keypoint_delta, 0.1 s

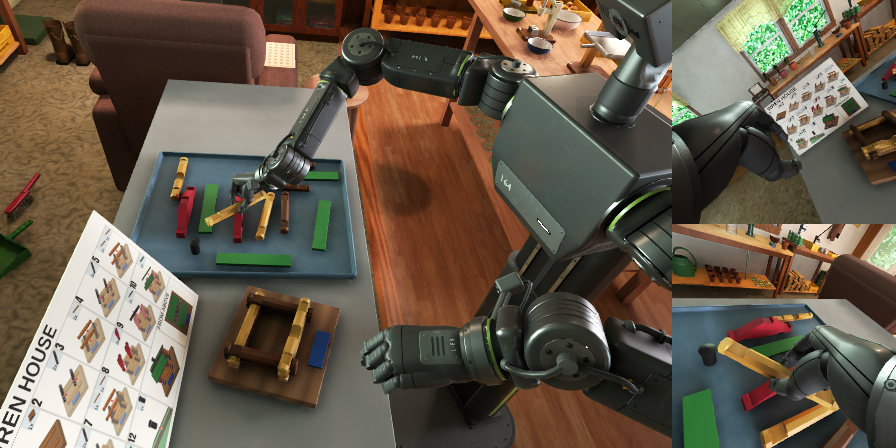R -153 764 760, -26 94 -23, -68 -1 73, 7, tips 13 26 105, 13 54 105, 6 37 55, -8 35 48, -18 35 44. L 111 486 241, -25 96 14, 97 25 -1, 18, tips 13 -18 104, 13 -61 105, 5 -37 62, -8 -34 56, -18 -33 50. Base. Camera 861, 8 72 69, 99 -11 0

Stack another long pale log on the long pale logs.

R511496429509501498514501483t501508498i501492498m500500500r500500500l500500500 L500500500495499500504501500t500499500i499500500m500500500r500500500l500500500 B500500500
